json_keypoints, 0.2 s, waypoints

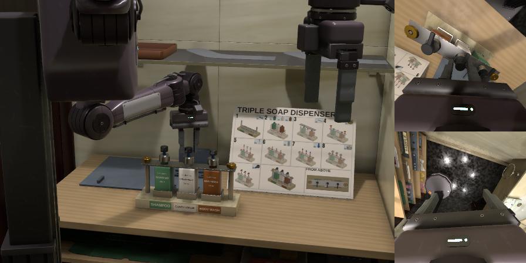R 389 -470 538, 0 0 -100, 0 -100 0, 110. L 312 408 192, 0 -1 -100, -100 -9 0, 32. Base. Camera 80 -1221 721, 15 95 -28, 99 -15 1
{"right": {"points": [389.7, -470.2, 657.9, 389.1, -404.9, 538.1, 389.3, -534.9, 537.7]}, "left": {"points": [312.5, 408.6, 311.6, 286.4, 405.5, 191.6, 338.5, 410.2, 191.6]}, "base": [0.0, 0.0, 0.000]}

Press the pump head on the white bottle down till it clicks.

{"right": {"points": [389.6, -470.2, 658.0, 389.1, -404.9, 538.2, 389.3, -534.9, 537.9]}, "left": {"points": [312.0, 408.7, 313.1, 283.1, 405.4, 193.1, 341.0, 410.6, 193.1]}, "base": [-0.2, 0.1, 0.000]}
